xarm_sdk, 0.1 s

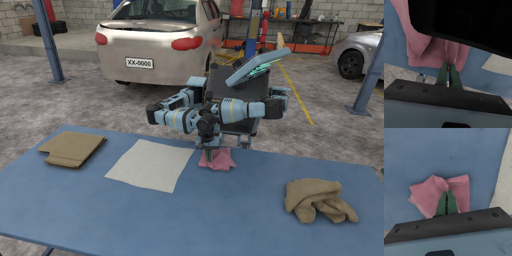R 487 -93 855, -1 13 -99, 1 -99 -13, 2. L 372 -104 857, -1 14 -99, 1 -99 -14, 8. Base. Camera 1420 1 1588, -84 -17 -51, -21 98 2
right.set_servo_cartesian([486.8, -92.9, 854.8, -172.4, 0.4, 0.5])
right.set_gripper_position(19)
left.set_servo_cartesian([371.6, -104.0, 856.7, -172.1, 0.5, 0.7])
left.set_gripper_position(58)
base.move(0.0, 0.0, 0.0)

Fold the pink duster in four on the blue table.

right.set_servo_cartesian([487.3, -94.8, 848.8, -172.3, 0.3, 0.5])
right.set_gripper_position(0)
left.set_servo_cartesian([371.2, -106.2, 850.7, -172.3, 0.6, 0.7])
left.set_gripper_position(33)
